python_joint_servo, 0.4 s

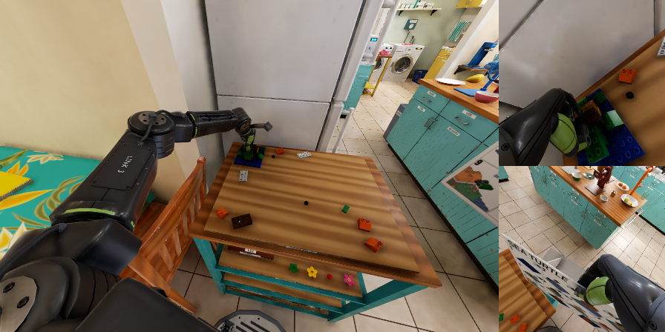R joints 134 52 -87 46 -104 112 -128, 478 -503 1289, 7 41 -91, 54 -78 -32, 0, tips 14 39 125, 18 53 126, 4 53 126, -12 50 121, -27 51 109. L joints 95 32 -113 57 78 -46 46, 702 289 900, 2 0 -100, -98 -18 -2, 9, tips 17 -30 107, 18 -62 108, 6 -44 68, -10 -42 60, -21 -40 54. Torso joints 384. Base. Head 24 41. Camera 101 32 1360, 69 30 -66, 40 -92 0
right.servo_j([2.335, 0.907, -1.511, 0.803, -1.808, 1.963, -2.236])
right.gripper.move(0.000)
right.move_thumb(0.014, 0.039, 0.125)
right.move_index(0.018, 0.053, 0.126)
right.move_middle(0.004, 0.053, 0.126)
right.move_ring(-0.012, 0.050, 0.121)
right.move_little(-0.027, 0.051, 0.109)
left.servo_j([1.663, 0.564, -1.964, 0.989, 1.360, -0.801, 0.797])
left.gripper.move(0.009)
left.move_thumb(0.017, -0.030, 0.107)
left.move_index(0.018, -0.062, 0.108)
left.move_middle(0.006, -0.044, 0.068)
left.move_ring(-0.010, -0.042, 0.060)
left.move_little(-0.021, -0.040, 0.054)
torso.move(0.384)
base.move(0.000, 0.000, 0.000)
head.move(0.410, 0.721)

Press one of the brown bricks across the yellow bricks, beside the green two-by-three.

right.servo_j([2.337, 0.905, -1.512, 0.799, -1.809, 1.965, -2.238])
right.move_thumb(0.017, 0.059, 0.117)
right.move_index(0.019, 0.038, 0.120)
right.move_middle(0.004, 0.050, 0.125)
right.move_ring(-0.012, 0.049, 0.121)
left.servo_j([1.669, 0.568, -1.962, 0.994, 1.360, -0.807, 0.795])
left.gripper.move(0.016)
left.move_thumb(0.017, -0.025, 0.107)
left.move_index(0.017, -0.068, 0.108)
left.move_middle(0.006, -0.044, 0.073)
left.move_ring(-0.010, -0.042, 0.062)
left.move_little(-0.021, -0.038, 0.057)
